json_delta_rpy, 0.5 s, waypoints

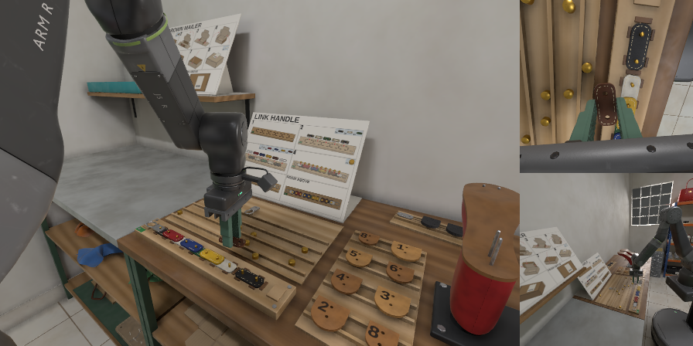R 486 -70 66, 0 1 -100, -96 27 0, 25. Base. Camera 42 -203 381, 93 15 -35, 15 -99 -1

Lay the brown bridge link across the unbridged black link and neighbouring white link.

{"arm": {"position": {"x": -49.4, "y": -19.3, "z": -16.4}, "rotation": {"roll": 0.0, "pitch": 0.4, "yaw": -11.7}, "grip": 0.15}}
